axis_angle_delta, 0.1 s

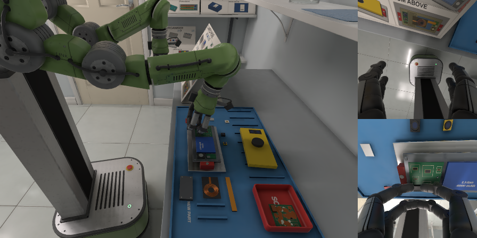R 441 -189 44, -27 12 -95, -22 -97 -5, 10, tips 19 -13 131, 18 13 131, -18 5 130, -18 -5 130. L 372 122 125, 0 0 -100, 0 -100 0, 126, tips 18 74 147, 18 -74 147, -18 -74 147, -18 74 147. Base. Camera 288 -692 465, 16 79 -59, 98 -20 0

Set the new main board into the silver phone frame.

right position: 0.0 0.0 0.0; rotation: 0.27 0.69 -0.67 0.1; gripper: 1.2; thumb: 0.0 -0.2 0.0; index: 0.0 0.1 0.0; middle: 0.0 0.1 0.0; ring: 0.0 -0.1 0.0
left position: 0.0 0.0 0.0
base: 0.0 0.0 0.0
